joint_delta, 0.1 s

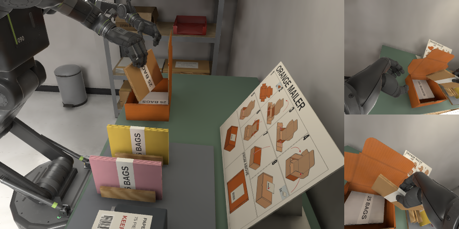R joints 120 18 -118 115 52 -82 122, 510 -52 1028, 33 -3 -94, 91 -27 33, 5, tips 16 35 124, 21 56 126, 4 55 125, -12 54 121, -28 52 109. L joints 38 77 -42 114 92 -23 55, 486 239 1013, 15 -85 -50, -98 -18 0, 35, tips 15 -21 124, 21 -72 125, 4 -72 125, -12 -73 122, -28 -75 109. Torso joints 292. Base. Camera 703 -861 1370, -8 82 -56, 99 10 1

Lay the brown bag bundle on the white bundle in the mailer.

R500495484502423584448495t500516494i499490496m500497498r500499499l500500500 L499500500500500501499501t500500500i500500500m500501500r500500500l500501500 B500500500
